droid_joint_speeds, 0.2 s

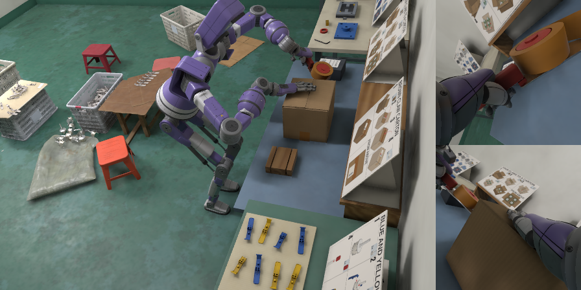R joints 95 39 -73 128 19 -67 62, 520 7 145, 37 20 -91, 80 43 42, 30, tips 55 104 74, 27 145 94, 4 153 102, -18 145 97. L joints 128 72 -108 120 42 -88 83, 494 386 103, -9 26 -96, -83 -55 -8, 0, tips 37 -73 98, 19 -34 104, 6 -33 72, -9 -25 76. Torso joints 339. Base. Camera 844 -1533 1326, -34 66 -67, 93 34 -14

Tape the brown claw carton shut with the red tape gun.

[0.01, 0.00, 0.00, 0.00, 0.01, 0.00, 0.00, 0.70, 0.000, 0.000, 0.000, 0.001, -0.001, -0.003, 0.000, 0.000, 0.000, 0.000, 0.000, 0.000, 0.43, 0.07, 0.18, 0.22, -0.05, -0.20, -0.71, 1.00, 0.000, 0.000, 0.000, 0.000, 0.000, 0.000, 0.000, 0.000, 0.000, 0.000, 0.000, 0.000, -0.003, 0.000, 0.000, 0.00]
